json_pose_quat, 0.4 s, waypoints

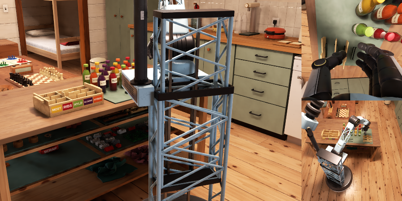R 811 -150 990, 16 11 -98, 82 54 20, 31, tips 0 -28 176, 30 25 178, 0 26 178, -30 25 178. Base. Camera -1354 562 1464, 90 -28 -33, -30 -96 0
{"arm": {"position": [0.811, -0.150, 0.990], "rotation": [0.047, 0.472, 0.876, 0.086], "gripper": 0.031, "thumb": [0.000, -0.028, 0.176], "index": [0.030, 0.025, 0.178], "middle": [0.000, 0.026, 0.178], "ring": [-0.030, 0.025, 0.178]}, "base": [0.000, 0.000, 0.000]}

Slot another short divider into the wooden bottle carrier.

{"arm": {"position": [0.847, -0.226, 0.935], "rotation": [0.059, 0.543, 0.834, 0.083], "index": [0.030, 0.026, 0.178], "middle": [0.000, 0.027, 0.178], "ring": [-0.030, 0.026, 0.178]}}
